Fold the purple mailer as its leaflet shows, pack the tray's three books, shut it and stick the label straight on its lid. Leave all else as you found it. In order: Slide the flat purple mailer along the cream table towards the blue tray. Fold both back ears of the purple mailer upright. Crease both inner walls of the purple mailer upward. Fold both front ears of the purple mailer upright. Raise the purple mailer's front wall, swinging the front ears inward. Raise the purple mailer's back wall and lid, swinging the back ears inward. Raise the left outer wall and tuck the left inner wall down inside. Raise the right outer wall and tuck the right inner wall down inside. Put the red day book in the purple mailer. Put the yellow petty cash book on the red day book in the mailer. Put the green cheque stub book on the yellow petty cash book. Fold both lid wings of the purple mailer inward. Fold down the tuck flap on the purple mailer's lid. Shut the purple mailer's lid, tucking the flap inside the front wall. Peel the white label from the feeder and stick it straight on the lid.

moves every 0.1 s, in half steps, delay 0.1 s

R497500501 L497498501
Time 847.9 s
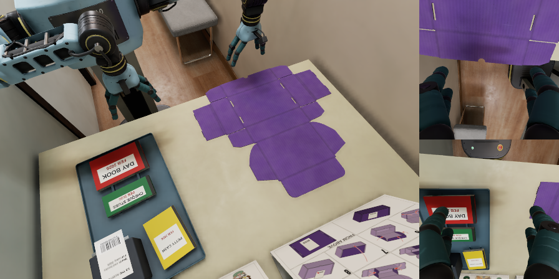C562 R446623348500600500588500547112t519434631i519566631m481566631r481434631e372578331 L535642420500600500412500453112t519566631i519434631m481434631r481566631e508608488

L476504496494510515500
L442512488484528537500e495520502
L419514480474540554500
L414510478467544562500
L422502479460542561500
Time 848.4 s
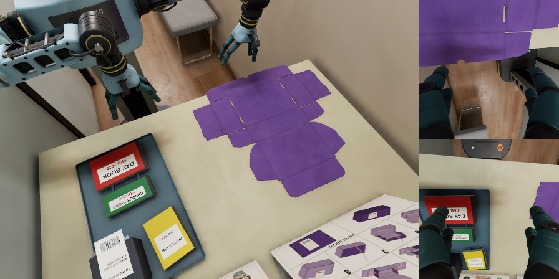C562 R446623348500600500588500547112t519434631i519566631m481566631r481434631e372578331 L525644417477597493408476469112t519566631i519434631m481434631r481566631e507610489

L429494483456540557500
L440486483451536553500
L448480484448532550500
L458478486445530546500
L468476488442526543500e493518501
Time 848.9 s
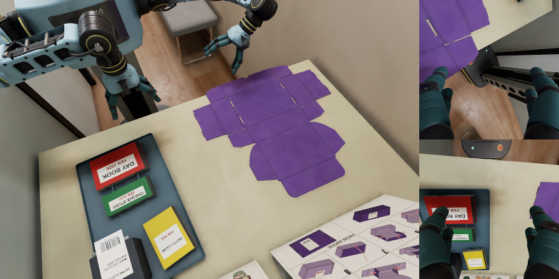C562 R446623348500600500588500547112t519434631i519566631m481566631r481434631e372578331 L510642413436573476424436510112t519566631i519434631m481434631r481566631e505615490

L476478490441524536500e494518499
L481480489441520531500e497516497
L485484489442520527500
L487488490442520523500
L490492489444520519500
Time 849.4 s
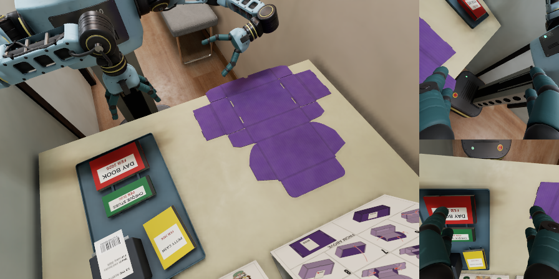C562 R446623348500600500588500547112t519434631i519566631m481566631r481434631e372578331 L505637410415539464447433552112t519566631i519434631m481434631r481566631e504619489

L489496484444520515500
L487502479445520511500
L484504476447522508500
L481506472448524504500
L479508467452526499500
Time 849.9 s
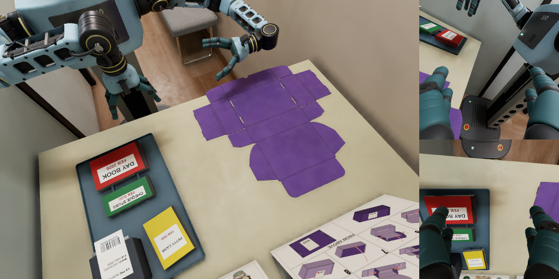C562 R446623348500600500588500547112t519434631i519566631m481566631r481434631e372578331 L503636406406514468465458584112t519566631i519434631m481434631r481566631e506622484

L477510462454528495500
L475510457456530492500
L470506452458534486500
L468504449461536483500e509544413
L467500445464538478500
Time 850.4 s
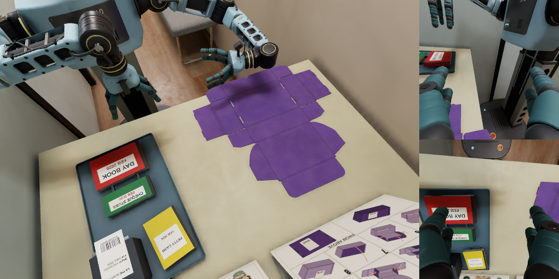C562 R446623348500600500588500547112t519434631i519566631m481566631r481434631e372578331 L498638397401510487487491599112t519566631i519434631m481434631r481566631e511627471

L467496445465538474500e510520406
L468492443468538469500e520490413
L471490446471538466500e528460420
L478488449474538460500e530442426
L483484453475536457500e526436430
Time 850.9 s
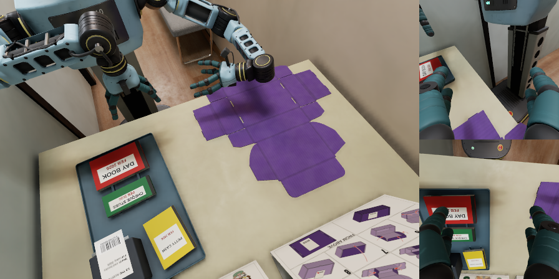C562 R446623348500600500588500547112t519434631i519566631m481566631r481434631e372578331 L491638385406531513518515597112t519566631i519434631m481434631r481566631e514629451

L490482457474534454500e521432435
L496480459476534450500e515434441
L501478463478532449500e510434446
L506478466479528447500e507434453
L515478470479526447500e504436465
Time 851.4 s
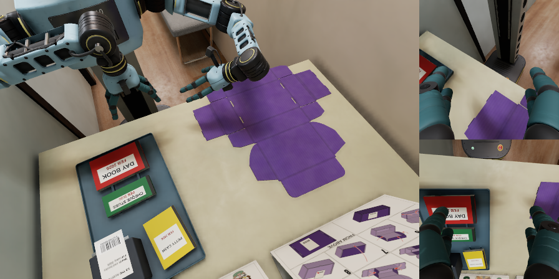C562 R446623348500600500588500547112t519434631i519566631m481566631r481434631e372578331 L491636376429565527550520584112t519566631i519434631m481434631r481566631e519615437

L522478475479524447500e503438473
L528478481481522448500e502446481
L532480486482520451500e500458489
L535484489481518453500e503458499
R497498501 L537488494481518457500e502454512
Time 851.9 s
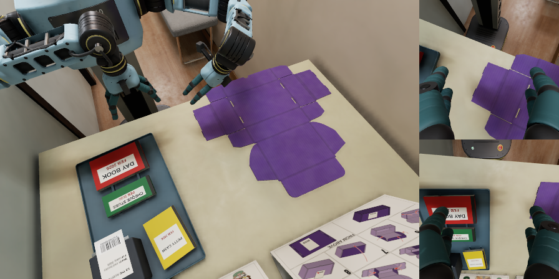C562 R446623348500600500588500547112t519434631i519566631m481566631r481434631e372578331 L498632371464590525570508571112t519566631i519434631m481434631r481566631e519602431

L539492500482518460500e504458521
L541498507483518464500e504470526
L539504510483518469500e504484530
L537512516482518475500e506496542
L531520520484518482500
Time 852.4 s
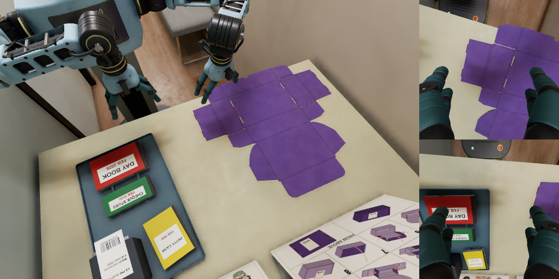C562 R446623348500600500588500547112t519434631i519566631m481566631r481434631e372578331 L508632371494599515580496560112t519566631i519434631m481434631r481566631e520594436

L522526525483518488500
L512534527485518494500
L503540529483518499500
L498534525486514503500
L496520515492508503500
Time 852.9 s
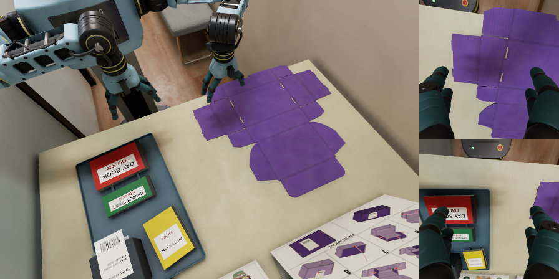C562 R446623348500600500588500547112t519434631i519566631m481566631r481434631e372578331 L512640376501600502587498549112t519566631i519434631m481434631r481566631e521596448

hold
hold
hold
hold
L497498503
B501501500
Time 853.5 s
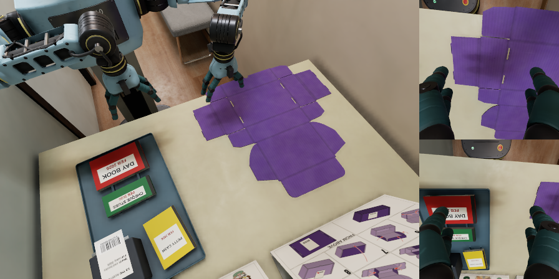C562 R446623348500600500588500547112t519434631i519566631m481566631r481434631e372578331 L512641377500600500588500547112t519566631i519434631m481434631r481566631e521597452

B504506503
B509516507
B515528511
B521538515
B525546519
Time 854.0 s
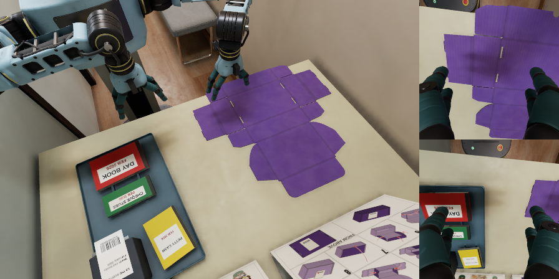C562 R453623348501600500587499549112t519434631i519566631m481566631r481434631e381578331 L519641379501600500587499549112t519566631i519434631m481434631r481566631e528597454

B528551521
B530555522
B530556523
B529555522
B527551521
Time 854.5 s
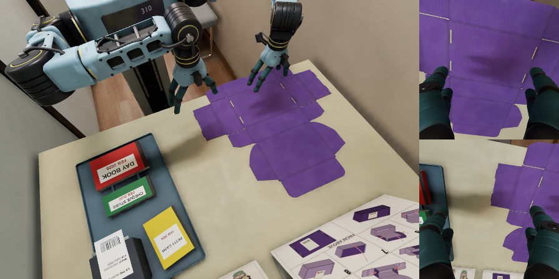C562 R493623354500600500583500555112t519434631i519566631m481566631r481434631e421578331 L556641390500600500583500556112t519566631i519434631m481434631r481566631e558597466

B525545518
B521537515
B515527511
B509516507
B504506503
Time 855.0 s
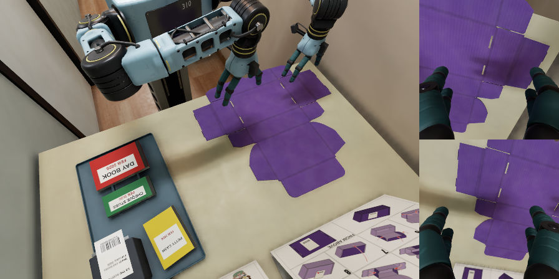C562 R525623361499600500580500561112t519434631i519566631m481566631r481434631e453578333 L585642401500600500579500561112t519566631i519434631m481434631r481566631e582597476

hold
hold
hold
hold
hold
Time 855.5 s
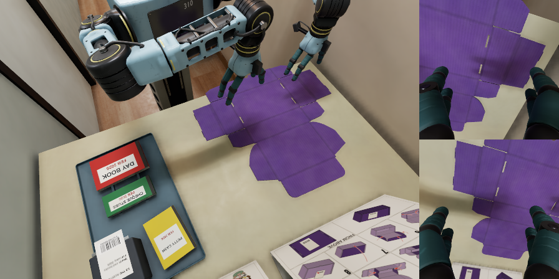C562 R526623361500600500579500561112t519434631i519566631m481566631r481434631e456578333 L586641401500600500579500561112t519566631i519434631m481434631r481566631e583597477

hold
hold
hold
hold
hold
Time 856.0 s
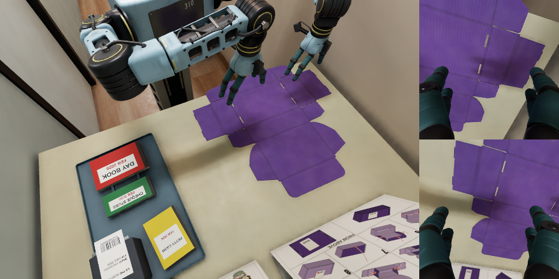C562 R526623362500600500579500561112t519434631i519566631m481566631r481434631e456578333 L586641401500600500579500561112t519566631i519434631m481434631r481566631e583597477

R501522507500504500500 L493512497500504500500
R504546515500508500500 L489526491500508500500
R509576524500514500500 L483544484500514500500
R512594529500516500500 L480556481500518500500
R514604532501518498500e525538507 L476566479500522500500
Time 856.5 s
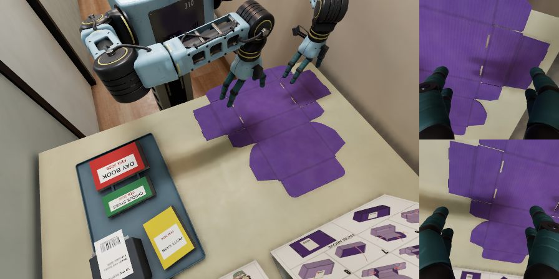C562 R528630364499600500582500557112t519434631i519566631m481566631r481434631e458581333 L585645400500600500581500558112t519566631i519434631m481434631r481566631e584598476

R514608534501518498500 L477572477498524499500
R514608534499520497500 L475572476498524499500
R514608534501520498500 L475570476498522499500
R513604530501516498500 L481564483500516500500
R511598524501514498500 L487558490
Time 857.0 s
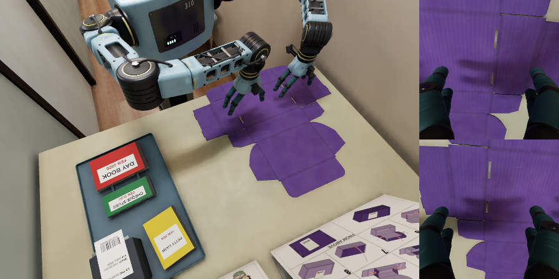C562 R531654371500600500589500545112t519434631i519566631m481566631r481434631e464591335 L581661395500600500590500543112t519566631i519434631m481434631r481566631e584603471

R506582516 L493548497500504500500
R501564509e511528509 L496538498
R497538503 L497522501
hold
hold
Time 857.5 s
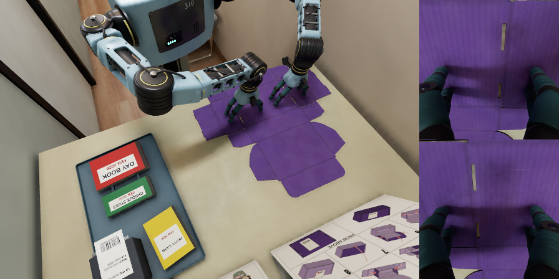C562 R533671374500600500592500539112t519434631i519566631m481566631r481434631e468599338 L579672394500600500592500539112t519566631i519434631m481434631r481566631e584606469

hold
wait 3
L496496498
R496498500
hold
L497498501
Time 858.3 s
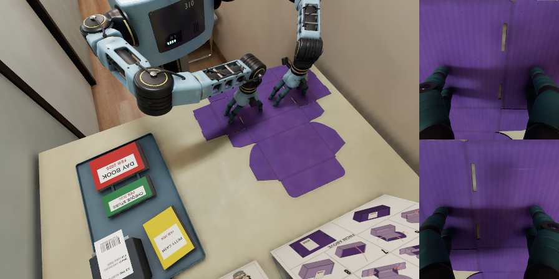C562 R533672374500600500592500539112t519434631i519566631m481566631r481434631e468599338 L579672394500600500592500539112t519566631i519434631m481434631r481566631e584606469

hold
hold
R497500501 L497502501
R497506501 L497506501
R498510499 L497508501
R498508499 L497508501
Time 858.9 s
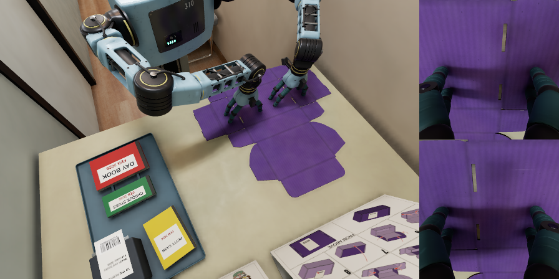C562 R533672374500600500592500539112t519434631i519566631m481566631r481434631e468599337 L579672394500600500592500539112t519566631i519434631m481434631r481566631e584606469

R495508487500498500500 L491506492500498500500
R486506466500494500500 L482504477500492500500
R478504440500488500500 L469504461500488500500
R473504421500484500500 L458502447500484500500
R471504411500482500500 L452502440500482500500r500498501
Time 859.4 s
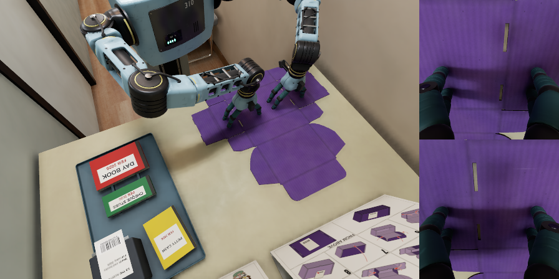C562 R531672368500600500590500544112t519434631i519567631m481567631r481434631e465600335 L576673390500600500590500543112t519567631i519434631m481434631r481567631e585607466

R469504410500480500500 L451502437500480500500t500498501
R470504417500482500500 L453502443500482500500
R473502427500484500500i500498501m500498501 L459502450498484499500r500497501
R480502446500488500500 L469502465498488499500t500498501
R487502468 L483502479r500497501
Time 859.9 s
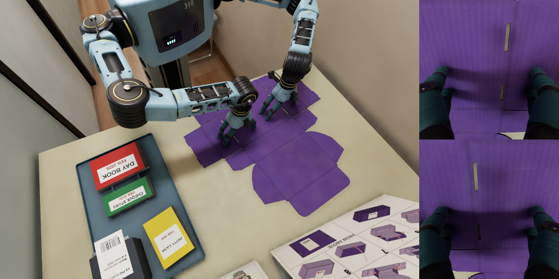C562 R525672350500600500584500555112t519434631i519567631m481567631r481434631e455600329 L567673378500600500584500555112t519567631i519434631m481434631r481567631e584610453

L491502492t500498501r500497501
Ri500498501
Rm500498501
R496504498 Lt500498500
R496492498i500497501 L496490500
R496470498m500497501 L497470501
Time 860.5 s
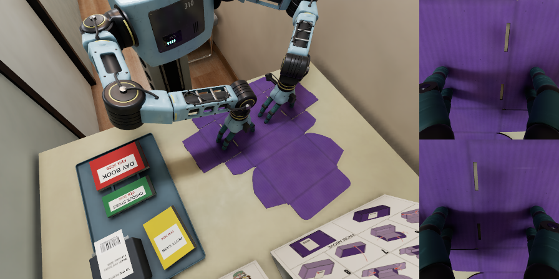C562 R524672348500600500582500557112t519434631i519567631m481567631r481434631e452600327 L565672376500600500582500557112t519566631i519434631m481434631r481566631e583610450

R497452501 L498450499r500499501
R497442501i500501500m500500499 L497442501t500501500r500501500
R497452503m500501499 L497452501
Ri500502499 L497472501
Lt500501500
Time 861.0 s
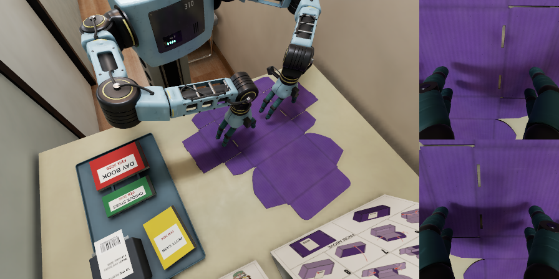C562 R524664348500600500582500557112t519434631i519565632m481565631r481434631e451596327 L565664376500600499582500557112t519565631i519434631m481434631r481565632e584607451

R500498500m500501500
hold
hold
hold
hold
hold
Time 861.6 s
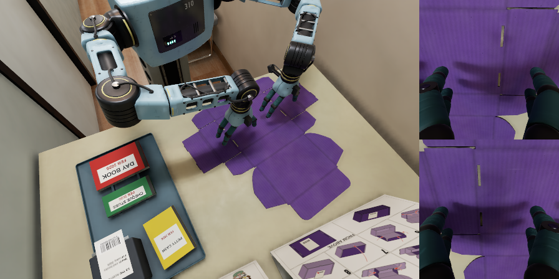C562 R524662348500600500582500557112t519434631i519566631m481566631r481434631e451595327 L565662376500600500582500557112t519566631i519434631m481434631r481565632e584607450

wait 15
R495500496501500498500t500512500i500488500m500488500r500512500e498494499 L504500500t500488500i500512500m500512500r500489499
R496502489502500496500 L509502499499500502500
R495504482502500494500t500511500i500488500m500488500r500511500 L516504498498500506500t500489500i500511500m500511500r500490500
R494504478505500493500t500511499i500489499m500489499r500510499 L520504498495500507500t500490499i500510499m500510499r500490499
R492506473505500493500t500511499i500489500m500489500r500511500 L526506496495500507500t500489500i500511500m500511500r500489500
R491506470506500492500t500511494i500489495m500489495r500511496 L530506496494500508500t500489495i500511496m500511496r500489497
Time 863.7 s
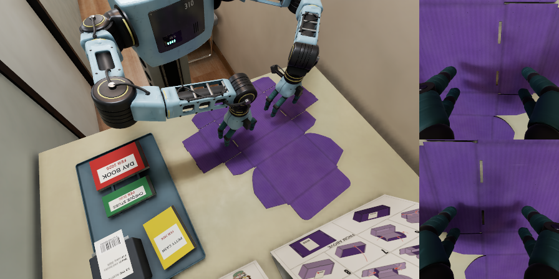C562 R524663345503600502582497557090t519448631i519553631m481553631r481447631e449595326 L568663376497600498582503557090t519553631i519447631m481447631r481554631e584607452

R493508466507500490500t500514486i500488488m500488488r500512489 L533508495493500510500t500488488i500512490m500512490r500488490
R492510464507500490500t500516483i500484484m500484484r500515485 L537508494492500509500t500484482i500515485m500515485r500486485
R491510461507500488500t500514485i500485484m500485484r500515483 L537508494492500509500t500486485i500515484m500515484r500485484
R491510461507500488500t500510490i500488488m500488488r500512487 L539508495492500509500t500489489i500512487m500512487r500488487
R491510459507500488500t500509494i500491491m500491491r500509490 L539510495491500511500t500491493i500509490m500509490r500491490
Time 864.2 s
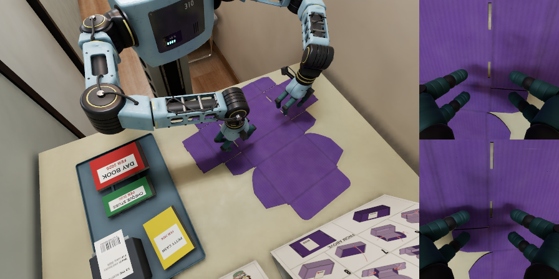C562 R522665337510599507582488556047t519470615i519533618m481533618r481466619e442598323 L576665374490599493582512556048t519531615i519466619m481467619r481534619e584608454

R491510459507500488500t500509497i500492495m500492495r500509495 L540510493491500511500t500492496i500508494m500508494r500492494
R491510459507500488500t500503499i500491497m500491497r500509497 L540510493493500512500t500492499i500508497m500508497r500492497
R491510459507500488500t500502499i500498499m500498499r500502499 L540508493493500510500t500499500i500499500m500499500r500497500
R491508459507500488500t500508496i500490494m500490494r500510494 L539510495492500509500t500494497i500506496m500506496r500493496
R491510459507502488500t500503499i500496498m500496498r500504498 L539510495492498509500t500499500i500504500m500504500r500496500
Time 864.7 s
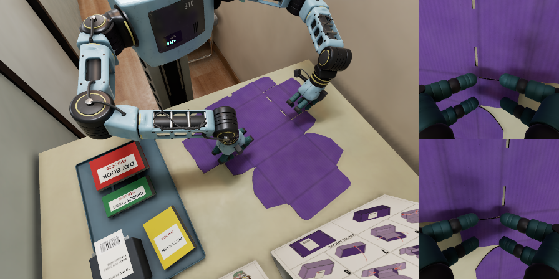C562 R521667328519597513580477555025t519479609i519521609m481521609r481479609e435601322 L585667372480597488580523555025t519519609i519478610m481478610r481522610e584610454

R491510461507502488500t500507496i500488493m500488493r500512493 L539510495492500509500t500494497i500510495m500510495r500491495
R491510461507500490500t500498503i500501503m500501503r500499503 L540508493492500509500t500492495i500514491m500514491r500486491
R492510462507500490500t500498502i500503503 L537510494492500509500t500501501i500500501m500500501r500500501
R493512466507500490500 L533512495493500510500r500504503
R493518475506500492500t500498501r500497502 L523518497495500507500e497502481
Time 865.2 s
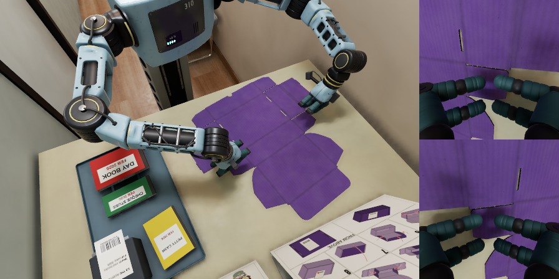C562 R520670319527594518578467553015t519484608i519515607m481515607r481485607e430605321 L594670370472594482578533553008t519513606i519489603m481489603r481510604e583612452

R496522485 L514522497496500505500
R497524492m500501500 L507522499
R498522499e508504501 L502522501
R499518502 L497518501
R499514502 L497514501
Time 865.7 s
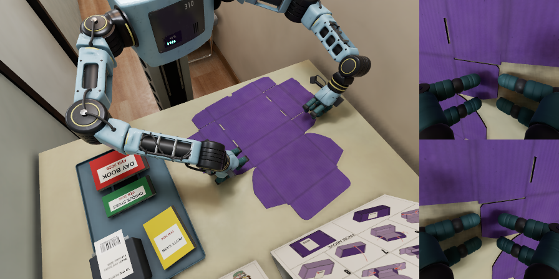C562 R519675316530593521577463553020t519482609i519518609m481518609r481482609e429608322 L597675369468593479576538552020t519518609i519482609m481482609r481518609e583613450

R499510502 L497508501
R497508503 L497506501
L497504501
hold
R499504502 Lr500501501
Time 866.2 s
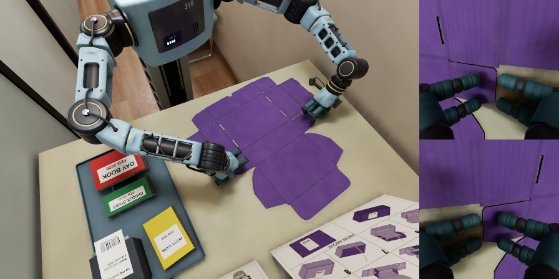C562 R519677316531593521577463553019t519483608i519518609m481518609r481483608e430608322 L597677369469593479577538552019t519517608i519482609m481482609r481517608e582614450

Lt500501501
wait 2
R506502507r500498501 L491502496r500502502
R510502511t500498502r500498502 L485502494
R512502512 L484502491t500502501
R509502508 L487502494
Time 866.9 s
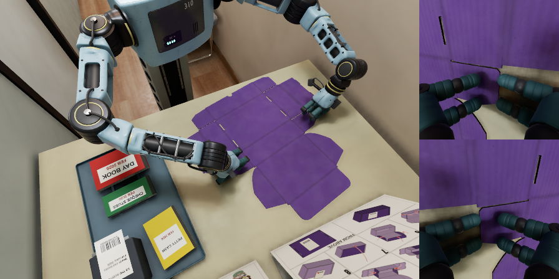C562 R520677317530593521577463553020t519483609i519518609m481518609r481482608e431608322 L596677369469593479577537552019t519518609i519482609m481482609r481517608e582614449

R506502507 L489500495t500501501
R504500506 L491498496t500500501r500501502
R504488506 L493488497r500500502
R506476507 L491476496t500498499i500502499m500502499r500497499
R508462508r500502500 L490462493t500496497i500505497m500505497r500493496
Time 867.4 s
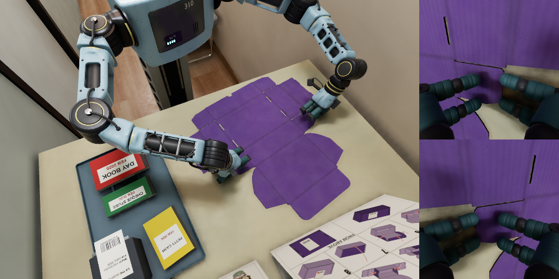C562 R521675317530593521577464552023t519479611i519518609m481518609r481479610e431608322 L595675368469593480576537552023t519521610i519482609m481482609r481521610e582614449

R510450511t500503499 L485450494500500500500r500493496
R515448515t500504498r500504498 L479448489i500503499m500503499r500494497
R522450520t500505498r500505498 L472452484t500497499r500496498
R529456523t500505498r500505498 L467458479r500497499
R534462528t500505498r500505498 L465462476
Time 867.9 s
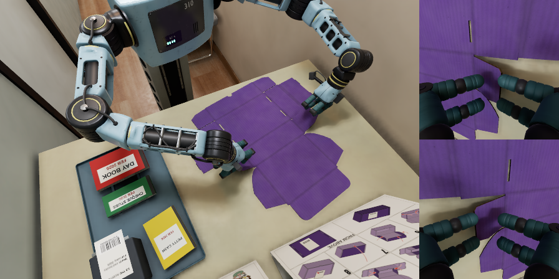C562 R523666318530593520577464553023t519480610i519518609m481518609r481479610e432605322 L593666367469593479576537553015t519518607i519486607m481486607r481518607e583611450

R537470529r500504499e533482505 L461468474i500499500m500499500
R540476533r500503500 L460474472t500500501i500498501m500498501r500499501e497490481
R543482532 L458482471
R544488534t500499502r500500502 L456486470t500501502i500498501m500498501
R544494534r500498502 L453492469m500498501r500501502
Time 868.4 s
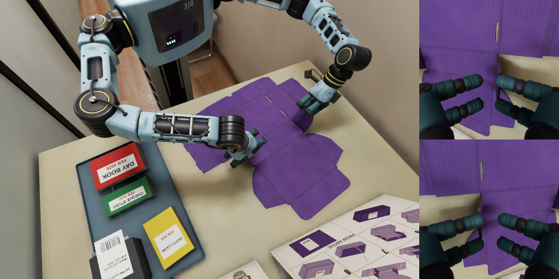C562 R532658325530593521577463553016t519486607i519518609m481518609r481486607e439600323 L585658361469593480576537553015t519516607i519485608m481485608r481515607e583608446

R542500533t500497503r500497503 L453498469i500498501
R543508532501500498500t500496503 L454506469
R541516531502500496500t500496503r500496503 L455516472498500504500t500502501
R537528529505500493500t500495503r500496503 L459528474495500507500r500502501
R531540524507500490500r500495503 L464540478493500510500m500499500
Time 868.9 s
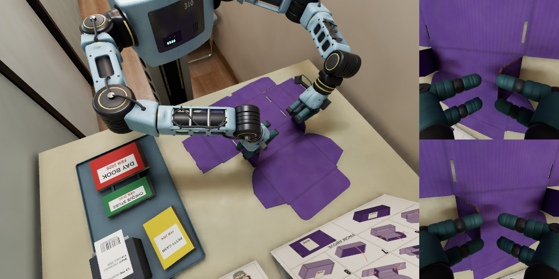C562 R542659331531593521576462552017t519485608i519518609m481518609r481485608e448601326 L575659354468592479576538552016t519515607i519483609m481484608r481515607e581609442

R524552519510500487500t500494503r500494503 L471550481490500513500
R520552515512500483500t500499500r500496502 L476552485488500517500t500502501i500499500r500503502
R512552512509500484500t500501499 L482550492490500513500t500501501m500499501
R507548509 L486548496494498508500r500502502
R502534505502500494500r500499500 L490532498
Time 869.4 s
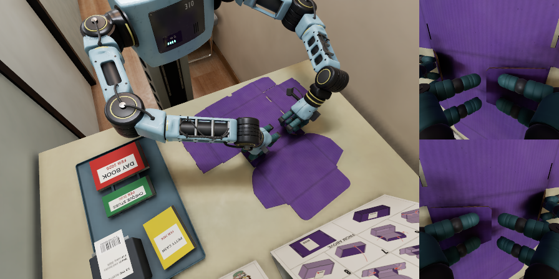C562 R547670335540588528572452550021t519481610i519518609m481518609r481480610e450609327 L569670350459587473572549549020t519518609i519482609m481482609r481517608e580616441

R500516504 L494516499497500501500r500502501
L497504501r500502501
Rr500499500
Rr500500501
Rr500501500 Lr500501501
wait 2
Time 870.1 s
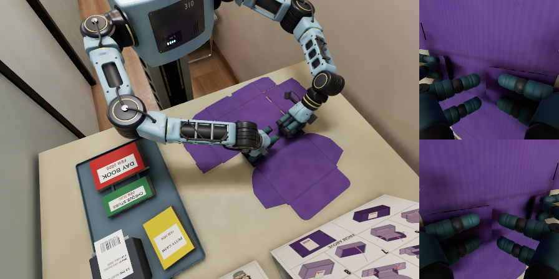C562 R548673336541587528571450549021t519482610i519518609m481518609r481481610e450612328 L569673350458587472571550549020t519518609i519482609m481482609r481518609e579618441

R499500502
hold
Rr500500499
hold
Rr500501499
Lr500500501
R494486499499500502500 L503486503503500499500r500499500e502486496
R485462494496500505500t500500499 L509462508504500495500
R478434486494500508500e491456490 L520434515507500490500
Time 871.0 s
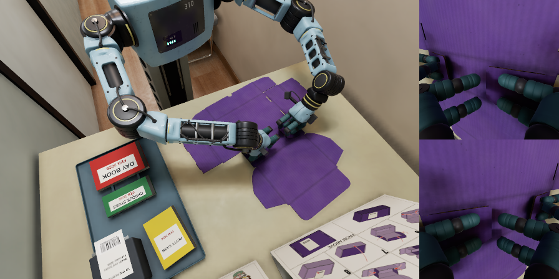C562 R548673336541587528571450549020t519482609i519518609m481518609r481482609e450612328 L569673350458587472571550549020t519518609i519482609m481482609r481519610e579617441

R467414479490500513500e488442488 L527414523508500486500
R451412481489500515500e476440485 L534412538510500487500
R429426487490500513500e454452480 L535426561510500487500
R406450496493500510500e423468476 L535450585508500491500
R387476506e404484476 L531474605
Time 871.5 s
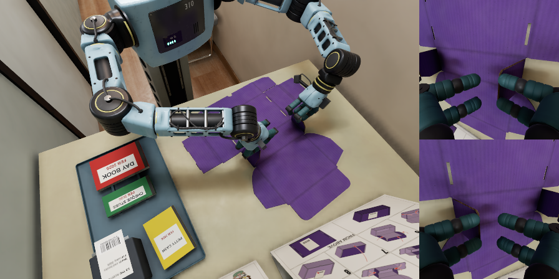C562 R539656332533592522576460552020t519482608i519518609m481518609r481482609e444601324 L576656357467592478575540552020t519518609i519482609m481482609r481518610e582609445

R379498509e391494481 L531498616
R375516507e387502488 L534516619
R379532498 L540532613
R383546489 L548546606
R388556482 L551556598
